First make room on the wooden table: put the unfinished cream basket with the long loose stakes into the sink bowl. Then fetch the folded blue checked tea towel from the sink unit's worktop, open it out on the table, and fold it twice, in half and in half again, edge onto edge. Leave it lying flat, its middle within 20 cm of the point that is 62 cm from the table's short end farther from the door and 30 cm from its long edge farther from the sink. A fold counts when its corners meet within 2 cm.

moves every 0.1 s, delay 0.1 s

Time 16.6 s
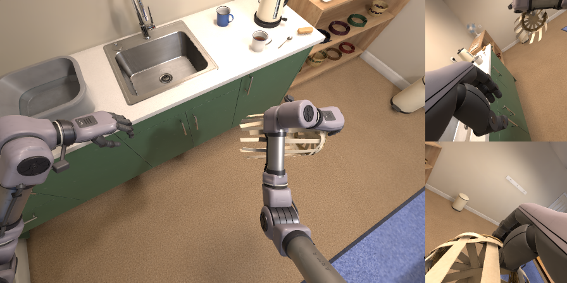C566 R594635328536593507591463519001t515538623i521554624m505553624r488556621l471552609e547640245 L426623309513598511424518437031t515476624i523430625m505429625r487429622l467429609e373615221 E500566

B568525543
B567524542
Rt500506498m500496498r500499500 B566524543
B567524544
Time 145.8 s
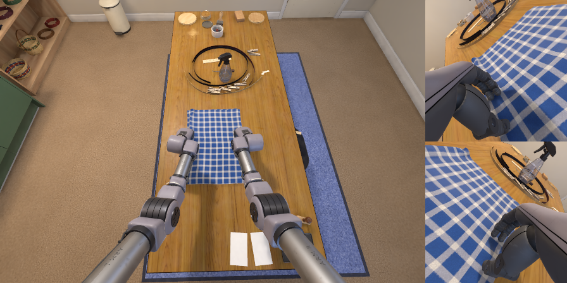C566 R532721351500600499481501598043t515518624i523576625m505576625r487576622l466577609e537634257 L465720350500600500485500401044t515483624i523424625m505424626r487424622l466423609e459636254 E500566

R499506501 L500506501
R499502500 L500502500
hold
Ri500501500m500502501
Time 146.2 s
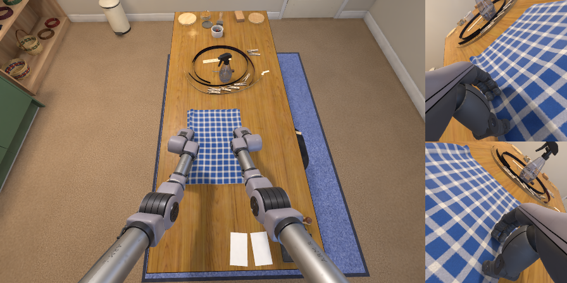C566 R531722352500600500481500598043t515517624i523576625m505575625r487576622l466577609e537631261 L465722350500600500485500401043t515483624i523424625m505425625r487424622l466423609e458633257 E500566

hold
L500502499
R499504498i500501500 L500503499m500498500
Rm500502501 L500504499
Rm500503501
R500504497i500502500 L499504498m500498501
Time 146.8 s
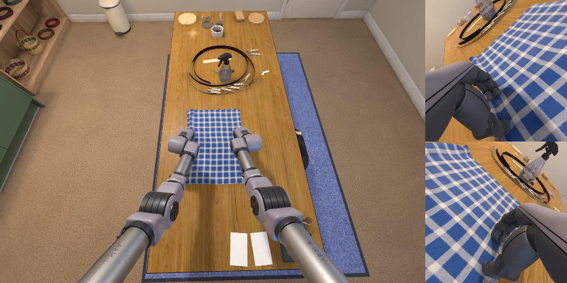C566 R531722352500600500481500598044t515516624i523575625m505575625r487576622l466577609e537631261 L466723351500600500485500401043t515483624i523424625m505425625r487424622l466423609e458633258 E500566

Ri500501500m500502501r500499500l500499500 Lr500501500l500501500
Rt500505500i500497500m500497501r500495500l501496500 Lt500495500i500503500m500503501r500505500l501504500
Ri500496500m500496500l501495500 Li500504500m500504501r500506500l501505500
Rt500505500i500496500m500496500r500495500l501495500 Lt500495500r501506500l501505500
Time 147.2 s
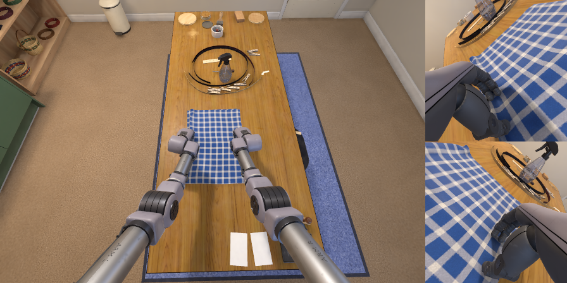C566 R531722352500600500481500598043t515517624i523575625m505574625r487575622l466575609e537631261 L466723351500600500485500401043t515483624i523426625m505425625r487425622l466424609e458633258 E500566

Rt500505500i500496500m500495500r500495500l501495500 L499505496t500495500i500504500m500505500r501506500l501505500
Ri500496500r500495500l501495500 Li500504500m500505500r501506500l501505500
R500505496t501506500i500496500m500496500r500495500l501495500 Lt500495500i500504500m500505500r501506500l501505500
Rt501506500i500496500m500496500r500495500l501495500 Lt501495500i500504500m500505500r501506500l501505500
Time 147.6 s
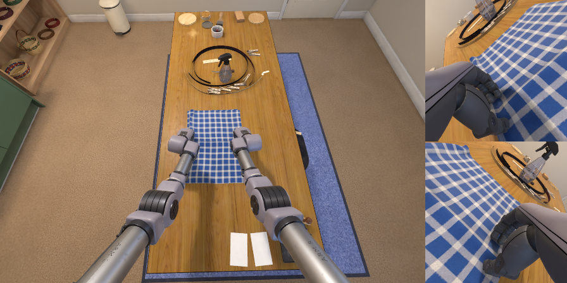C566 R531722352500600500481500598035t514519625i523570625m505569625r487568622l467568609e537631261 L466723351500600500485500401035t514480624i523430625m505431625r487433622l467431609e458632259 E500566

Rt501502499i500496500m500496500r500495500l501495500 Lt501494500i500504500m500505500r501506500l501505500
Ri500496500m500496500r500494500l501495500 Lt501493500i500504500m500505500r501506500l501505500
R500504496i500496500m500496500r500494500l501495500 L499504496t501498500i500504500m500505500r501506499l501505500
Rt500501500i500496500m500496500r501494500l501495500 Li500505500m500505500r501506499l501505500
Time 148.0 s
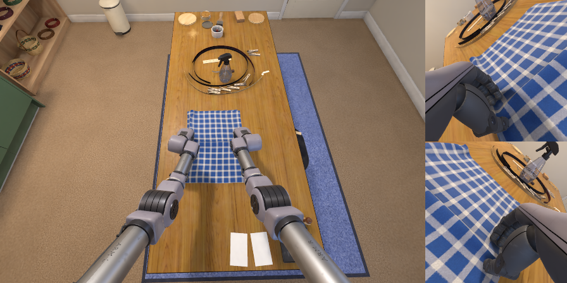C566 R531722352500600500481500598030t515520624i522566625m505564625r488561622l469562609e537630262 L466723351500600500485500401028t514479625i522434625m505436625r488441622l469437609e458632259 E500566

R501505495i500495500m500496500r501494500l501495500 Li500505500m500505500r501506500l501505500
Ri500495500m500496500r501494500l501495500 L500505496i500505500m500505500l501505500
R501506495i500495500m500496500r501494500l501495500 Li500505500m500505500r500505500l501505500
Ri499495500m500496500r501494500l501495500 Li500505500m500505500r500505500l501505500
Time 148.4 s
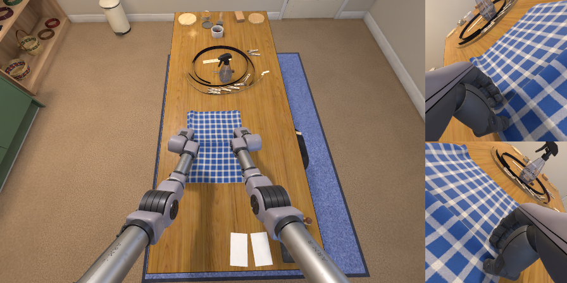C566 R531722353500600500481500598026t515520624i522561625m505560625r489554622l470556609e537630261 L466722351500600500485500401024t515479625i522439625m505441625r489448622l470444609e458632259 E500566

Ri499494499m500496500r500495499l501494500 Li499506500m500505500l501505500
Ri499494499m500496500 L499506494i499506500m500505500l501505500
Ri499494500m500496500 Li499507500m500506500
Rm500496500 Li499507499m500506500
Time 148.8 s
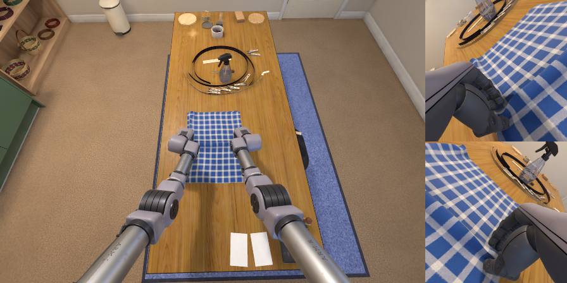C566 R531722353500600500481500598021t514520624i521556625m505556625r489548622l471550610e537630262 L466722351500600501485501401019t515479625i521444626m505446626r489452622l471449610e458632259 E500566

Ri499494499m500496500 Li499507498m500506499
R502506493i499494498m500496500 Lt501481497i499507497m500503498
Rm500496500 Lt502467490i499513494m500506496
Rm500496500 Lt504455482i499517491m500509494
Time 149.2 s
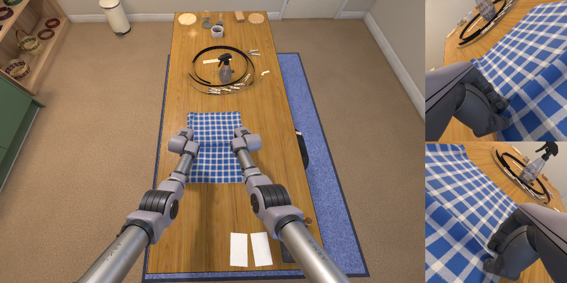C566 R531722353500600500481500598015t514521624i521550625m505551625r489547621l472548609e537630262 L466723351500600500485500401009t515477625i520454624m505451625r489453622l472452609e458632259 E500566

Rt501515498i500497499m500499499 Lt505460482i499518491m500510495
R502506494499500500500t503531492i499489495m500496497 L499506494
Rt505543484i499483491m500492495 L499506494t505463482i498520489m500512494
R501506495t504536484i499482491m500491496 Lt505462482m500513494
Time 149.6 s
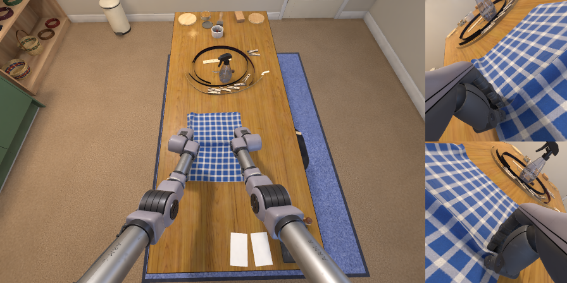C566 R531723352500600500481500598003t516530623i520546624m505548624r489547621l472548609e537630262 L466722351500600500485500401000t514467624i520453624m505451625r489453622l472452609e458632259 E500566

R501506495t504535484m500490496
Rt504535484i498480490
Rt504537483m500489495
Rt504538482
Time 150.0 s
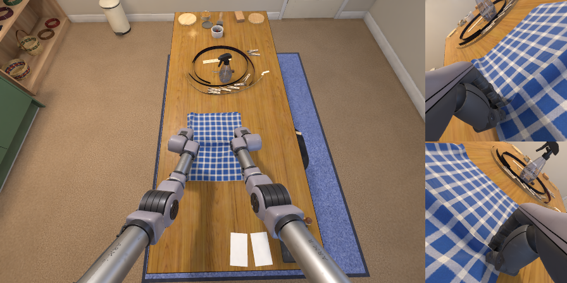C566 R531723353500600500481500598000t515531623i520546624m505547624r489547621l472548609e537629263 L466722352500600500485500401000t514467624i520453624m505452626r489453622l472452609e458632259 E500566

hold
R502504495500499500500t505539482 L499504495499501500500
R501499496500497500500 L499500496499502500500
R501491499501496500500m500489494 L499493499500504500500
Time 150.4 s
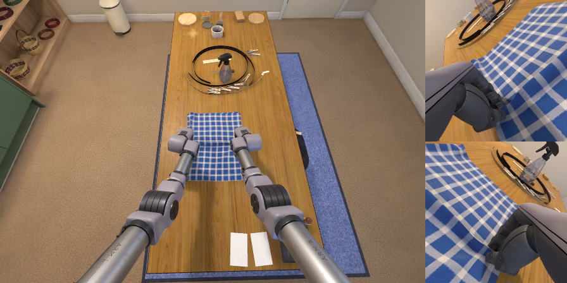C566 R531722353500600500480500598000t515531624i520546624m505547625r489547621l472548609e537630262 L466722351500600500484500401000t515467624i520453625m505451626r489453622l472452609e458632259 E500566

R501483503502494500500t505539481 L499484503502507500500t505462481
R500480505502493500500 L499480506502508500500
R500482505502494500500 L500483505501506500500
R500489503501496500500 L500489504501504500500
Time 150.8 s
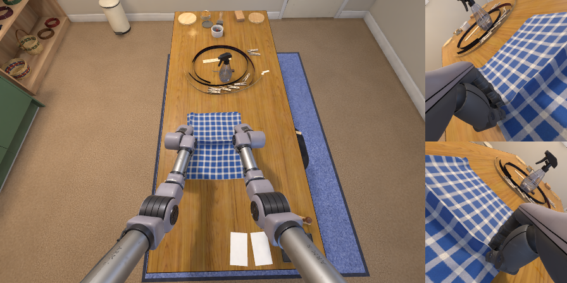C566 R531715354500600502471498596000t516532624i520547624m505547625r489547621l472548609e537634257 L466715352500600502475502403000t514466624i520452625m505452626r489453622l472452609e458635255 E500566

hold
hold
hold
hold
R500493502501499499500 L499493503501501501500
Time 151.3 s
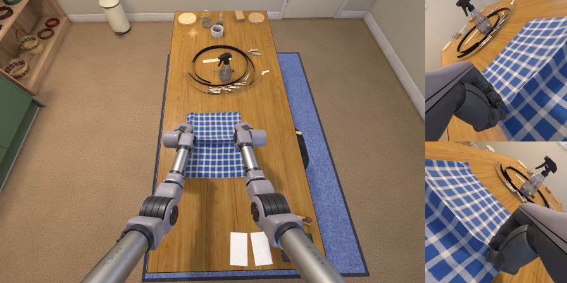C566 R531713354500600503469497595000t516532624i520547624m505547625r489547621l472548609e538634257 L466714353500600502472502404000t514466624i520452625m505452626r489453622l472452609e458635255 E500566

R499485504503497499500 L499485506502504501500
R497475508504495500500 L499475510504507501500
R496467510505494500500 L498467513506509501500
R496460514506493499500 L498460516507509501500
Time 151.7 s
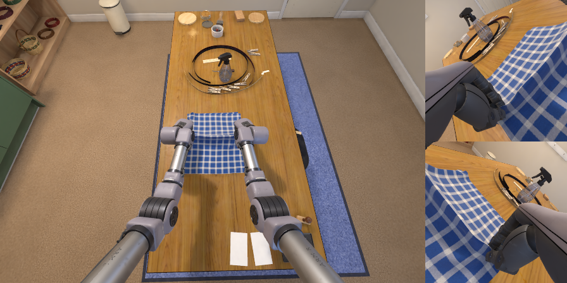C566 R530705357500600508464493593000t516532624i520547624m505547625r489547621l472548609e537635255 L466705357499600507465507406000t514466624i520452625m505452626r489453622l472452609e458636254 E500566

R496460515507492498500 L498458518507509501500
R497458518508493499500 L499458520507509501500
R498459520507494499500 L500459521507508501500
R500460522507494499500 L500460522508506501500
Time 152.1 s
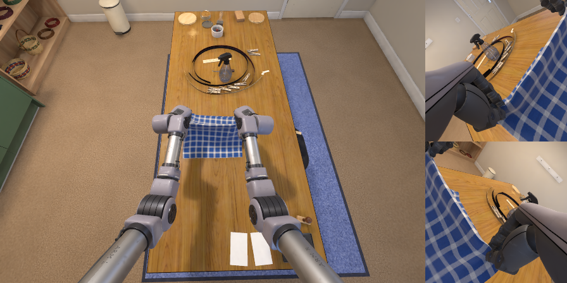C566 R529687365501598519454484587000t516532624i520547624m505547625r489547621l472548609e536635255 L465687365499598518453516413000t514466624i520452625m505452626r489453622l472452609e456635256 E500566

R500460522508494499500 L500460522508506501500
R500462521508494498500 L500462521508506502500
R500465520507494498500 L500465520507505502500
R501474515505496499500 L500474515505504501500
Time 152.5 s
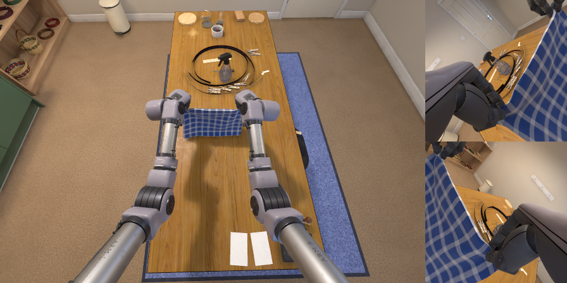C566 R528672373501596529447476581000t516532624i520547625m505547625r489547621l472548609e537631261 L465672374499596529446524419000t514466624i520452625m505452626r489453622l472452609e455631262 E500566

R501483510504498500500 L499483510504503500500
R500493504502499500500 L499493504
hold
hold
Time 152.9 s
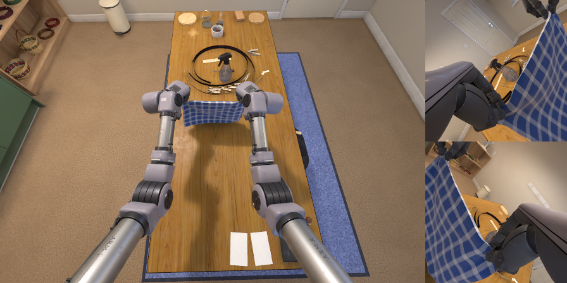C566 R529663378501594535443472578000t516532624i520547625m505547625r489547621l472548609e538628264 L465663379500594534442528423000t514466624i520452625m505452626r489453622l472452609e454628265 E500566

hold
L500500500 B501499500
B507493501
B516483502
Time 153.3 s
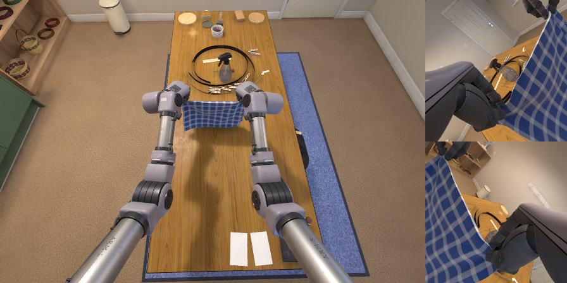C566 R528663378501594534443472578000t516532624i520547625m505547625r489547621l472548609e538628264 L465663379500594534442528423000t514466624i520452625m505452626r489453622l472452609e454628265 E500566

B526471503
B533463504
B537460505
B536461505
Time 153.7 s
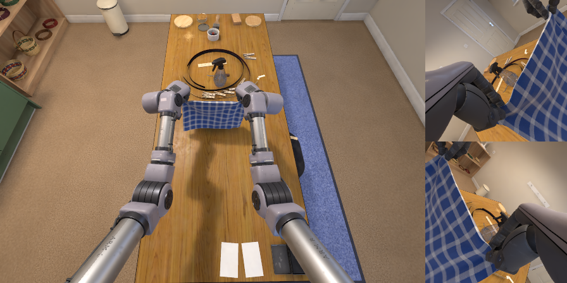C566 R529663378501594535444472578000t516532624i520547625m505547625r489547621l472548609e536628262 L465663379500594534442528423000t514466624i520452625m505452626r489453622l472452609e452628263 E500566

B531466504
B524474503
B514484502
R499500499
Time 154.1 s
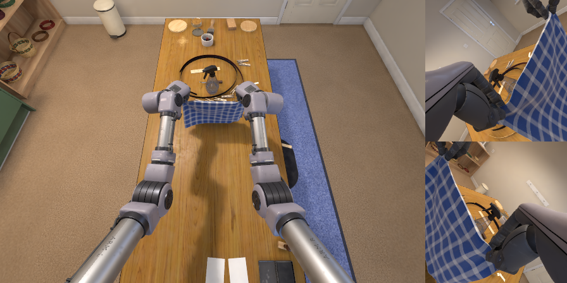C566 R529663378501594535443472578000t516532624i520547625m505547625r489547621l472548609e537628263 L465663379500594534442528423000t514466624i520452625m505452626r489453622l472452609e453628264 E500566

hold
hold
hold
hold
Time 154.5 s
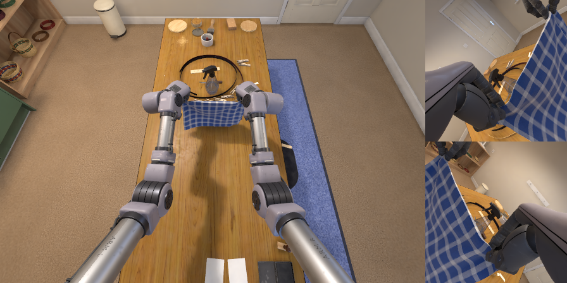C566 R529663378501594534443472578000t516532624i520547625m505547625r489547621l472548609e538628264 L465663379500594534442528423000t514466624i520452625m505452626r489453622l472452609e454628265 E500566

hold
hold
hold
hold
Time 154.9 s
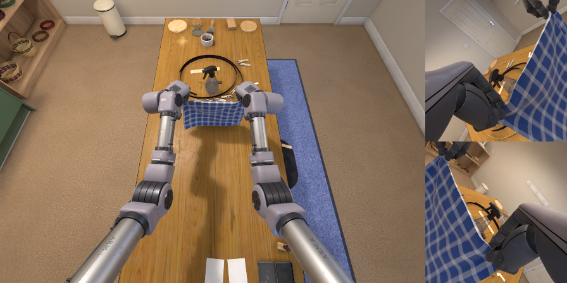C566 R529663378501594534443472578000t516532624i520548625m505547625r489547621l472548609e538628264 L465663379500594534442528423000t514466624i520452625m505452626r489453622l472452609e454628265 E500566

hold
hold
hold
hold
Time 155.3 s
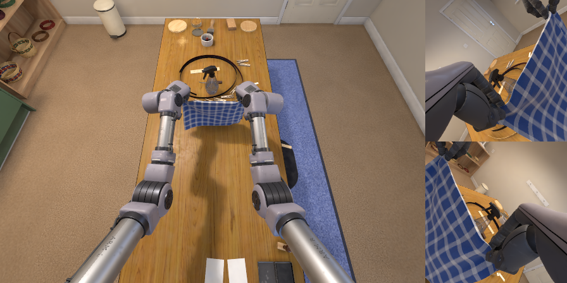C566 R529663378501594534443472578000t516532624i520548625m505547625r489547621l472548609e538628264 L465663379500594534442528423000t514466624i520452625m505452626r489453622l472452609e454628265 E500566

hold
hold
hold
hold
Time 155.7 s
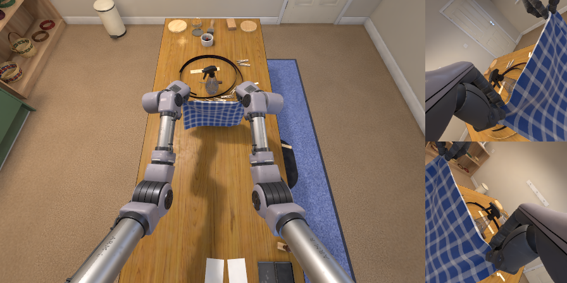C566 R529663378501594534443472578000t516532624i520548625m505547625r489547621l472548609e538628264 L465663379500594534442528423000t514466624i520452625m505452626r489453622l472452609e454628265 E500566

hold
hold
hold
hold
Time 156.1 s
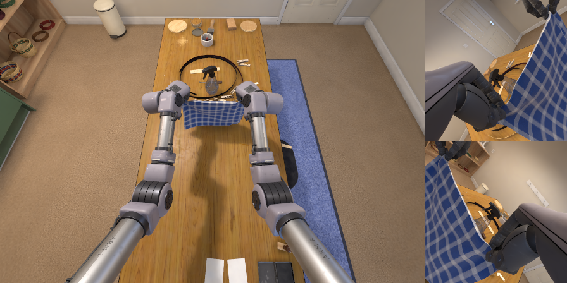C566 R529663378501594534443472578000t516532624i520548625m505547625r489547621l472548609e538628264 L465663379500594534442528423000t514466624i520452625m505452626r489453622l472452609e454628265 E500566

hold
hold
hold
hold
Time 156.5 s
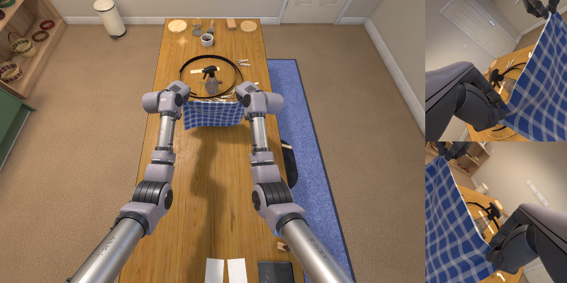C566 R529663378501594534443472578000t516532624i520548625m505547625r489547621l472548609e538628264 L465663379500594534442528423000t514466624i520452625m505452626r489453622l472452609e454628265 E500566

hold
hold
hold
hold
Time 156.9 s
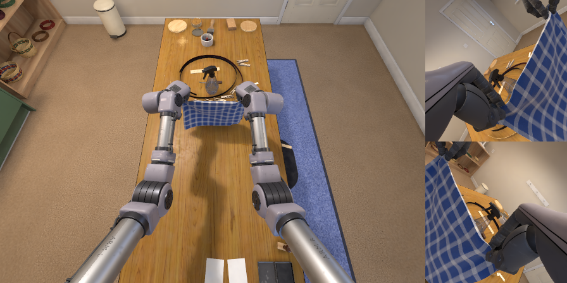C566 R529663378501594534443472578000t516533624i520548625m505547625r489547621l472548609e538628264 L465663379500594534442528423000t514466624i520452625m505452626r489453622l472452609e454628265 E500566

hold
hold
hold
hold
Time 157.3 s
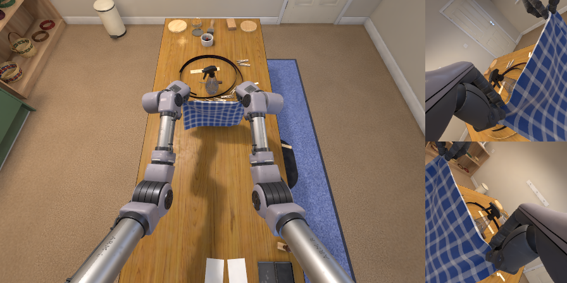C566 R529663378501594534443472578000t516533624i520548625m505547625r489547621l472548609e538628264 L465663379500594534442528423000t514466624i520452625m505452626r489453622l472452609e454628265 E500566

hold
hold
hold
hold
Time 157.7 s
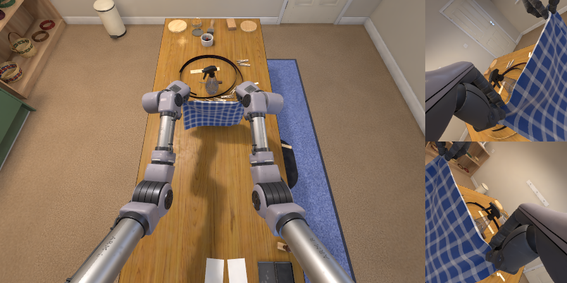C566 R529663378501594534443472578000t516533624i520548625m505547625r489547621l472548609e538628264 L465663379500594534442528423000t514466624i520452625m505452626r489453622l472452609e454628265 E500566

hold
R500504498502499500500 L500503498502501500500
R499508495505498499500 L501508495505502501500
R499514488507496498500 L502515488508503502500
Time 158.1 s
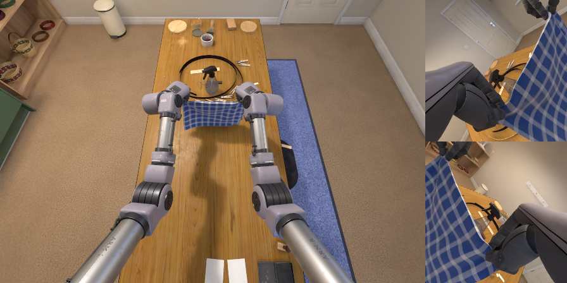C566 R529664378501593536443471576000t516533624i520548625m505547625r489547621l472548609e538629263 L465664378500593536441530425000t514466624i520452625m505452626r489453622l472452609e454628264 E500566

R498517482509495498500 L502518481510505502500
R499519471510494497500 L501519470509507503500
R498519461509492497500 L500519461508507504500
R499518455507492496500 L501518455508507504500
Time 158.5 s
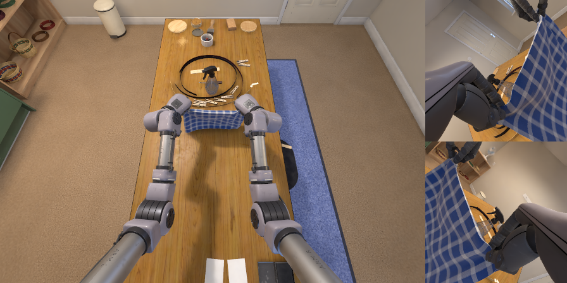C566 R528671368501587549435463567000t516533624i520548625m505547626r489547621l472548609e538637252 L466671368500587549434536434000t514466624i520452625m505452626r489453622l472452609e455637253 E500566

R501518453506493496500 L500518453507507504500
R500519452506493496500 L499519452506507504500
R500520452506494496500 L500520452505506504500
R500522452506495497500 L500522452505505503500
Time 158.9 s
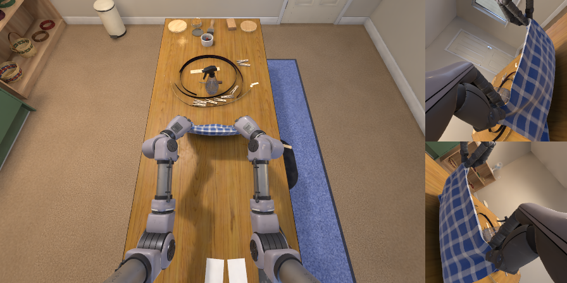C566 R528679347501582557426462556000t516533624i520548625m505547626r489547621l472548609e537647231 L466679348500582558426538445000t514466624i521452625m505452626r489453622l472452609e455647232 E500566

R500523453505497498500 L500524453506503502500
R500524454505498499500 L499525454506502501500
R500525454505499499500 L499525454505501501500
R501525456504500500500 L499525456504500500500
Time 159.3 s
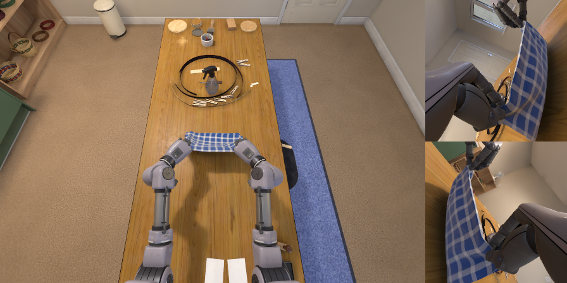C566 R527689327500577564423459549000t516533624i520548625m505547626r489547621l472548609e537651209 L466690327500577564422541452000t514466624i521452625m505452626r489453622l472452609e455651209 E500566

R500525456503501501500 L500525456503499499500
R500525457503501502500 L500525457502499498500
R500525462502502502500i498478488 L500525462502498498500
R501526470501502502500 L500526471502497498500
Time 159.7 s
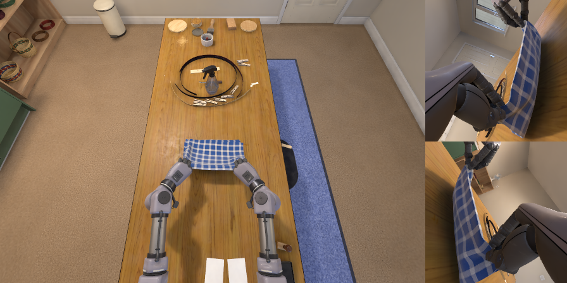C566 R527700308500573568425456548000t516533624i520548625m505547626r489547621l472548609e539650190 L466700308500574568424544453000t514466624i521452625m505452626r489453622l472452609e453650191 E500566

R500527477501502503500 L499527477501498497500
R500525484501502503500 L500525483501498497500
R499523487501502502500 L500523487501498498500
R500517491501502502500 L500518491500499498500
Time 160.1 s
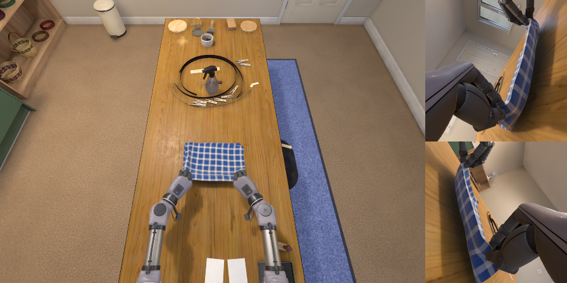C566 R527712298500572569428452551000t516533624i521549625m505548626r489547621l472548609e544649183 L466712298500572569428548450000t514466624i521452625m505452626r489453622l472452609e448649183 E500566

R501511495 L499511495500499499500
R501505497 L500505498
R500501499
Rt504537482
